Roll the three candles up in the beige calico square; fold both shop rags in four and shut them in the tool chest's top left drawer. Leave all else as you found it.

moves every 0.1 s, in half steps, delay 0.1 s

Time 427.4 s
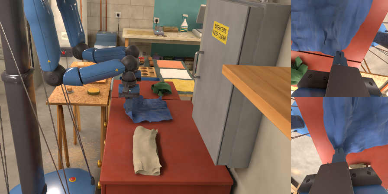C524 R488645531503600500600497509001e409600517 L489645583504600501400504492003e414598614

R541474507500498494500 L532474506500496494500
R545476507500498494500 L533478508500498494500
R545478509502498494500 L533480508500498494500
R545478509502498494500 L533480508502498494500
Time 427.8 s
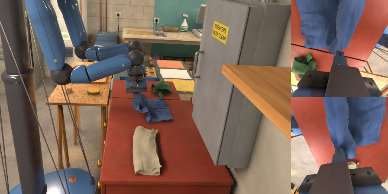C524 R498639533508600500599493510001e417599519 L496640585508600501401508490003e418597613

R545478507500498494500 L533482508502498494500
R545480507500498494500 L533484508500496496500
R545488509500498496500 L533488508
R545496511500498496500 L535496508500498498500
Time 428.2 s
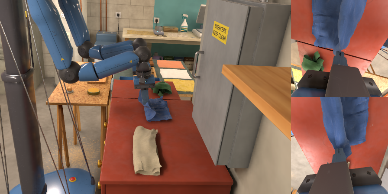C524 R509635535512599500599488512001e427596521 L504636587512599501402512488003e425594612

R545506511500498498500 L535504508500498498500
R545512509500498500500 L533510508500498500500
R545514509500498500500 L533512508500496502500
R545516509500496498500 L533514508
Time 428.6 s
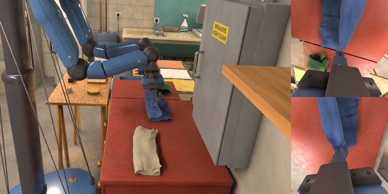C524 R518636537513599500598487513001e433594522 L511637588512599501402512487003e429592611

R543518509 L531516508498498502500
R541520509500498500500 L530520506498498504500
R537526509500498502500 L529524506500498504500
R535530508500498502500 L525528506500498504500
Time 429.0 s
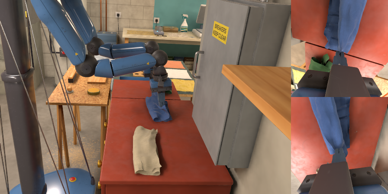C524 R529641539512599500598488516001e444588524 L519642590509600501402509484003e438588611

R530528506500498502500 L522526504498498504500
R524524504500498502500 L520522503498498504500
R516518503 L512518501500498504500
R508510501500500500500 L506510502
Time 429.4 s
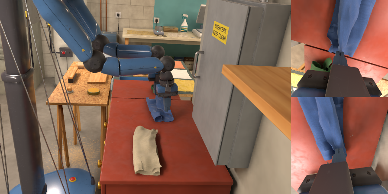C524 R534647540510599500598490517001e450585525 L523647591506600500402506483003e442585610

R502504500
R500500500 L500500500
hold
hold
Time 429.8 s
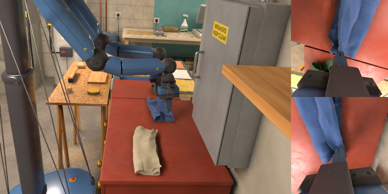C524 R536648540510599500598490517001e451583525 L524648591505600501402505483003e444583610

R500502500 L500500500
R502504500498500502500 L500504500500500502500
R502506500 L502508502
R502508502500500502500 L502510502500500502500
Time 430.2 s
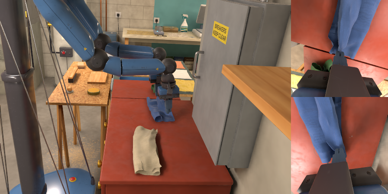C524 R536649540510600500598491517001e452583526 L524649591505600501402505483003e445583610

R504510502 L502514502498500504500
R506512500500500502500 L504514502498500504500
R504512500500500504500 L504514502500500504500
R502510502 L504514502500500504500
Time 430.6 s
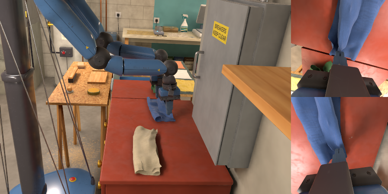C524 R537651540508600500598492517001e454581526 L525652591502600500402502483003e447581610

R504506502 L504508500
R502504500 L500504500
L498504500
R498500500
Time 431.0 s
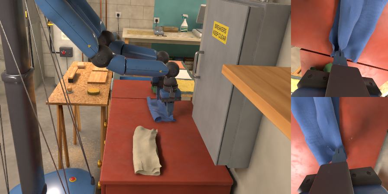C524 R538653541507600500598493517001e456580526 L526654591501600500401501483003e450579609

hold
R500500500500500502500
hold
hold
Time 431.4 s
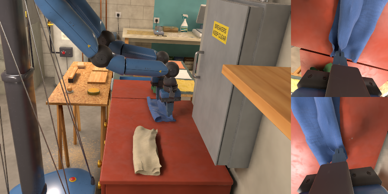C524 R537653541506600500598494518001e457579526 L526654591501600500401501483003e450579609

R500500500500500500515 L498502500500500502519
L498502500
hold
hold
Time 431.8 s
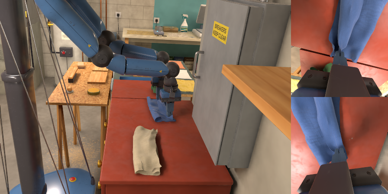C524 R537653541506600500598494518009e457579526 L526654591500600500401500483003e450579609

hold
hold
hold
hold
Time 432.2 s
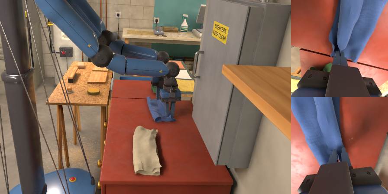C524 R537653541506600500598494517016e457579526 L526654591500600500401500483009e450579609

hold
hold
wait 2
R500496500 L500494500500500498503
R500490500500500498506 L500488500500500498506
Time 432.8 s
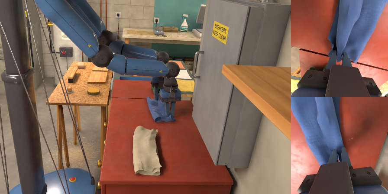C524 R538653541506600500598494517016e457579526 L526654591500600500401500483022e450579609

R500480498500500496500 L498482502500500498500
R500472498500500496512 L498474502502500496509
R496468496500500494500 L496466502502498494500
R492464495500500494506 L494462500500500494504
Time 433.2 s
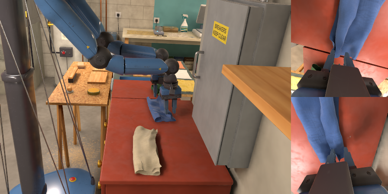C524 R538648540509600500598491517028e455581526 L526649592503600501402503483032e448581610

R485466493502500494500 L490466499499500492500
R481466493501500492504 L490468497501500492503
R479472493500500494500 L488472497501500492500
R484476495500500496500 L490476499500500494500
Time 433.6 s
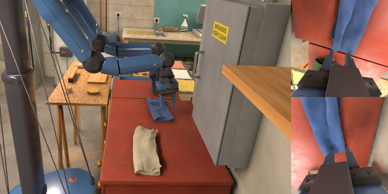C524 R534641539514599500597486517038e448586524 L524642591509600501402509483039e442585610

R488484497500500496500 L494482498500500496500
R492490497 L496490500
R496496498 L498496500500500498500
hold
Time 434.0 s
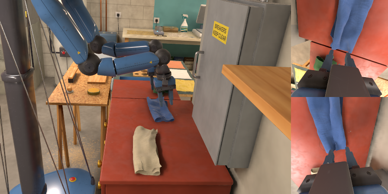C524 R532637538517599500597484517038e444588524 L522638591512599501402512483039e439587611

hold
hold
R498500500502500496500 L500500500502500496500
R496502498501502492500 L498502500501502492500
